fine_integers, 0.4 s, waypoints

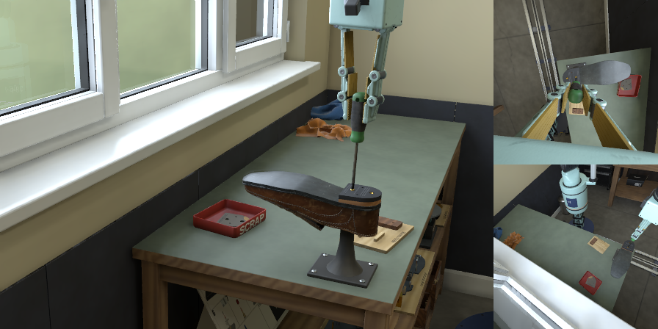R 627 587 1142, -1 -1 -100, 86 -51 0, 31. Base. Camera 692 1875 1429, 12 -94 -31, -99 -13 2
62747,58692,114165,27290,15472,-266,3096,0,0,0

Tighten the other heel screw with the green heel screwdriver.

62931,58613,114571,22402,21903,-227,12,-4,1,-1
